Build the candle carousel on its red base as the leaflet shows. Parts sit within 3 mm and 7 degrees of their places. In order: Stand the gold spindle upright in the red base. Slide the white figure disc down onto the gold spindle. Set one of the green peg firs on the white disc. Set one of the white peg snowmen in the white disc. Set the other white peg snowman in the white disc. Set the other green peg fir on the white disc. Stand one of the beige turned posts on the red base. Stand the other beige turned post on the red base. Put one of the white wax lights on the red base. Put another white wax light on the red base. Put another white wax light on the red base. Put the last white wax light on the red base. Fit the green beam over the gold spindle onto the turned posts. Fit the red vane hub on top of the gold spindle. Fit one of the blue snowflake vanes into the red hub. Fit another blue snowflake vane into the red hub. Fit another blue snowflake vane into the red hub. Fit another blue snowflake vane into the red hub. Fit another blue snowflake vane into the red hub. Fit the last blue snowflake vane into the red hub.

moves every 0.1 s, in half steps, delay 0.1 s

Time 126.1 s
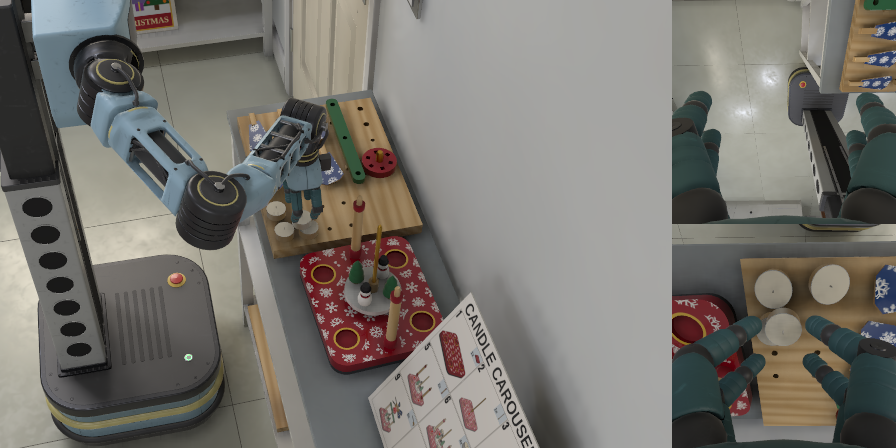C549 R496845558500600500475500597034t519475631i519525631m481525631r481475631e462774491 L471788681500600500523500403112t519566631i519434631m481434631r481566631e410752723

R499540498
R497532500
hold
hold
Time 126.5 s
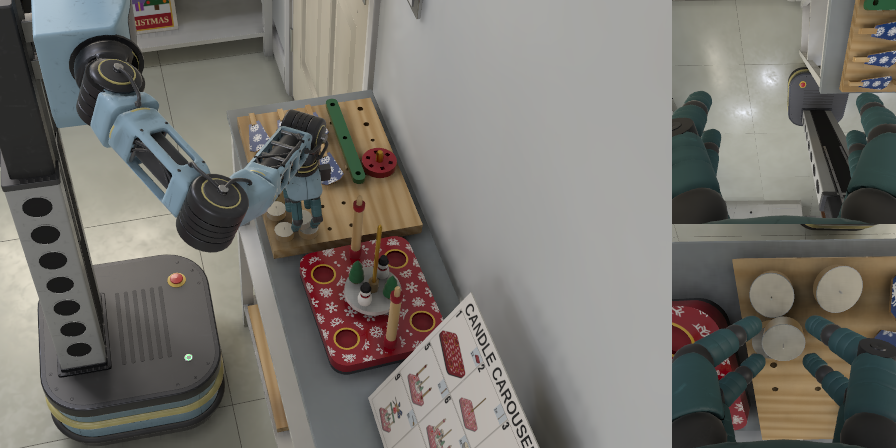C549 R496852558500600500475500597034t519475631i519525631m481525631r481475631e462776492 L471788681500600500523500403112t519566631i519434631m481434631r481566631e410752723

hold
hold
Rt500505500i500495500m500495500r500505500
hold
Rt500505500i500495500m500495500
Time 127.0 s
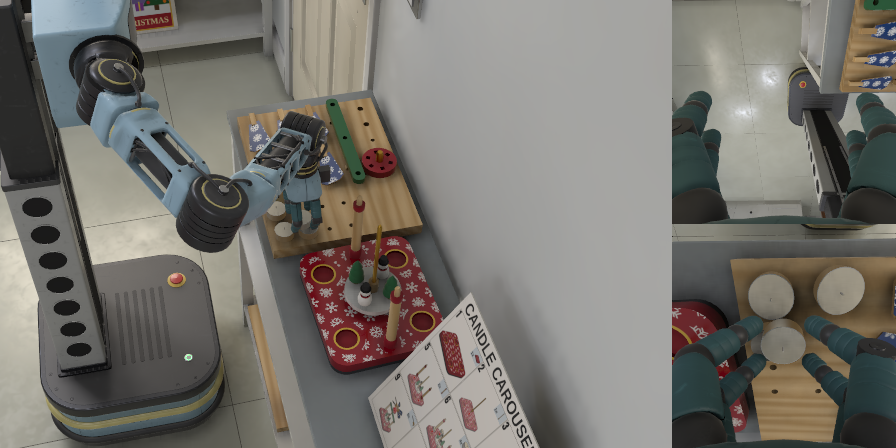C549 R496852558500600500475500597030t519477631i519523631m481523631r481477631e462776492 L471788682500600500523500403112t519566631i519434631m481434631r481566631e410752723

Rt500505500i500495500m500495500r500505500
Rt500505500i500495500m500495500r500505500
Rt500505500i500495500m500495500
Rt500501500i500499500m500499500r500501500
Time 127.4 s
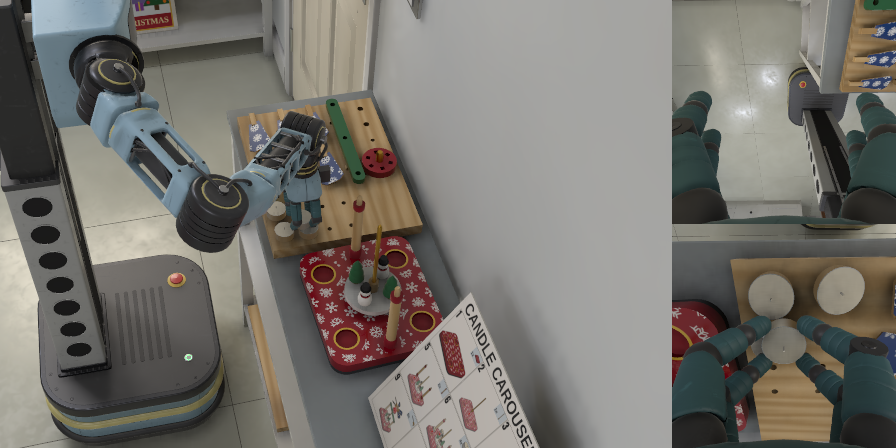C549 R496852558500600500475500597019t519483631i519518631m481518631r481482631e462776492 L471788681500600500523500403112t519566631i519434631m481434631r481566631e410752723

Rt500503498i500494498m500494498r500505498
Rt500506497i500490496m500490496r500510496
hold
hold
